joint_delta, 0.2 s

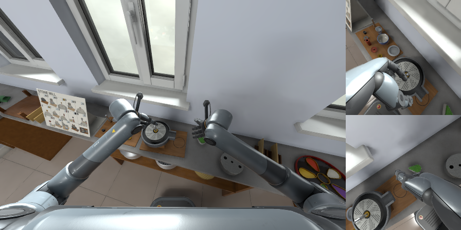R joints 10 46 -37 133 37 -81 141, 466 -83 256, 16 80 -58, 31 -60 -74, 9, tips 71 87 86, 30 110 119, 6 116 126, -18 109 121. L joints 11 38 -30 131 32 -92 123, 490 111 278, 10 -71 -70, -46 -66 60, 22, tips 17 -19 124, 26 -73 125, 6 -44 75, -13 -40 67. Torso joints 771. Base. Head 0 50. Camera 127 0 782, 64 0 -77, 0 -100 0

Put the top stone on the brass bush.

R516481486509476466542500t500500500i500500500r500500500 L467470508520490491565501t500500500i500500500m500500500r500500499 B500500500 E501500
